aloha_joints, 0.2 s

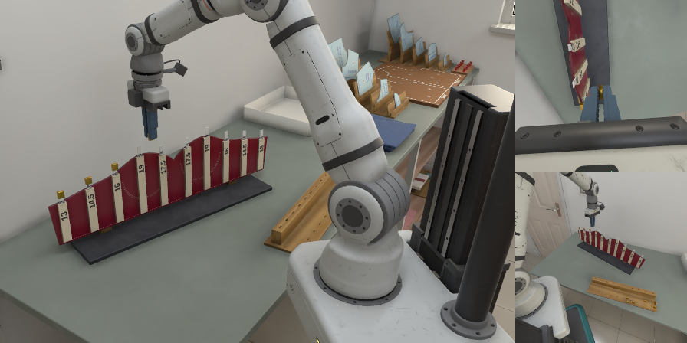R joints 54 30 88 0 62 -82, 402 -465 284, 0 0 -100, -47 88 0, 6. Torso joints 532. Base. Camera 461 682 768, -25 -85 -46, -97 26 4
[0.937, 0.525, 1.540, -0.001, 1.075, -1.430, 0.06, 0.532, 0.000, 0.000, 0.000]

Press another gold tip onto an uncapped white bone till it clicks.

[0.936, 0.587, 1.432, 0.007, 1.116, -1.416, 0.00, 0.532, 0.000, 0.000, 0.000]
